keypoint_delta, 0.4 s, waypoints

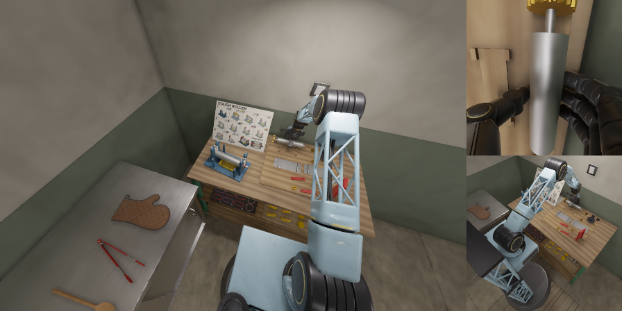R 441 872 818, 5 98 20, 30 -20 93, 43, tips 0 -33 176, 30 34 178, 0 34 178, -30 33 178. Base. Head 17 52. Camera 1774, 1 79 62, 100 -1 0

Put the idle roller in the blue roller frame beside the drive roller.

R500484499506496516495503483t500530488i500480495m500480495r500480495 E499500
